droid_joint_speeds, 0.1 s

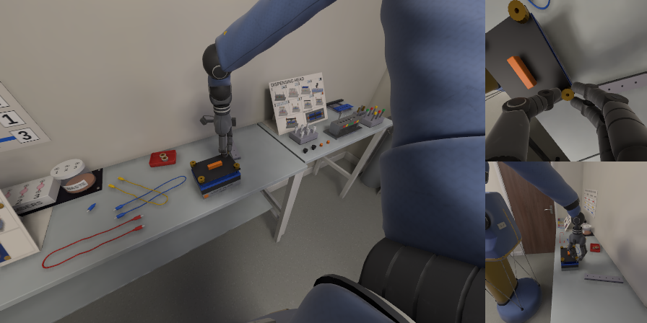R joints 135 27 -143 113 -49 25 -167, 720 -208 120, 0 0 -100, 90 -44 0, 17, tips 0 -20 177, 15 19 178, -15 19 179. Torso joints 619. Base. Camera 133 -38 592, 69 -29 -66, -39 -92 0

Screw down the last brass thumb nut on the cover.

[-0.10, 0.08, 0.17, -0.02, -0.18, -0.03, 0.05, 0.92, 0.000, -0.043, -0.009, 0.000, -0.013, 0.000, 0.000, 0.000, 0.000, 0.005, 0.000, 0.000, 0.00]
